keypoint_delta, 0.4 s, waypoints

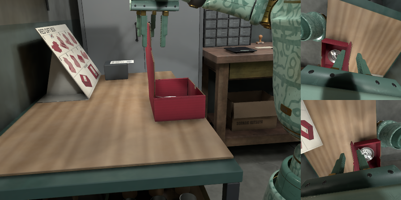R -18 63 924, -7 100 1, 99 6 9, 34. L 6 66 646, -5 100 -2, -99 -5 -9, 34. Base. Camera 1163, -1 32 95, 100 4 0

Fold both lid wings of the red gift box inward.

R500550501499500501499500500 L499550501499500501500500500 B500500500
